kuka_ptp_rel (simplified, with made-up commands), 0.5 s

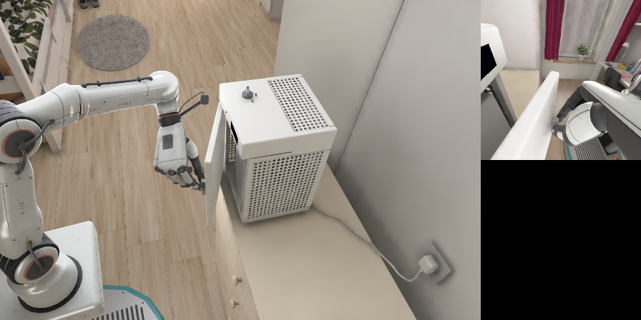R joints -32 11 102 -74 114 130, 531 91 202, 39 -21 -90, -50 -86 -2, 0, tips 21 51 177, 23 79 178, 9 65 89, -15 61 80, -31 59 73. Torso joints 583. Camera 385 -548 1031, 26 62 -74, 94 -34 5

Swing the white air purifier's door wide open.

PTP_REL {A1 -0.82, A2 -1.23, A3 -0.41, A4 -1.18, A5 2.70, A6 -1.82}
GRIP(1.3)
SET_thumb({thumb_x -2.6, thumb_y -24.5, thumb_z 8.0})
SET_index({index_x -3.8, index_y 22.5, index_z 8.8})
